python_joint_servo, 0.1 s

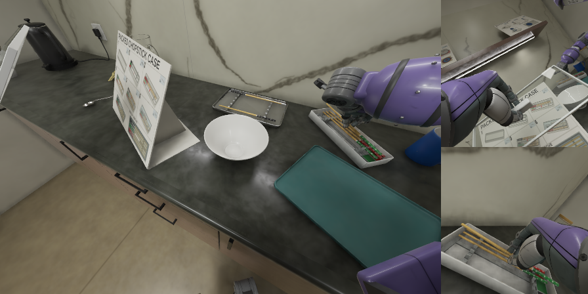R joints 143 76 -126 106 44 -103 124, 449 -541 232, 4 -30 -95, -6 -95 29, 1, tips 15 39 124, 24 55 126, 7 55 125, -10 42 56. L joints 92 48 -5 77 114 -92 -41, 538 280 482, 24 -61 -76, -27 71 -65, 7, tips 16 -33 125, 21 -55 125, 4 -55 125, -12 -53 121. Torso joints 369. Base. Head -14 49. Camera 180 -19 555, 64 -16 -75, -25 -97 0
right.servo_j([2.493, 1.329, -2.197, 1.856, 0.768, -1.791, 2.162])
right.gripper.move(0.001)
right.move_thumb(0.015, 0.039, 0.124)
right.move_index(0.024, 0.055, 0.126)
right.move_middle(0.007, 0.055, 0.125)
right.move_ring(-0.010, 0.042, 0.056)
left.servo_j([1.599, 0.846, -0.094, 1.340, 1.997, -1.597, -0.722])
left.gripper.move(0.007)
left.move_thumb(0.016, -0.033, 0.125)
left.move_index(0.021, -0.055, 0.125)
left.move_middle(0.004, -0.055, 0.125)
left.move_ring(-0.012, -0.053, 0.121)
torso.move(0.369)
base.move(0.000, 0.000, 0.000)
head.move(-0.251, 0.851)

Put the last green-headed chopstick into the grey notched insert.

right.servo_j([2.465, 1.314, -2.199, 1.839, 0.769, -1.772, 2.182])
right.gripper.move(0.000)
right.move_thumb(0.017, 0.051, 0.120)
right.move_index(0.023, 0.050, 0.124)
right.move_middle(0.006, 0.050, 0.123)
left.gripper.move(0.000)
left.move_thumb(0.016, -0.049, 0.120)
left.move_index(0.020, -0.046, 0.122)
left.move_middle(0.004, -0.052, 0.124)
left.move_ring(-0.012, -0.052, 0.120)
head.move(-0.249, 0.851)
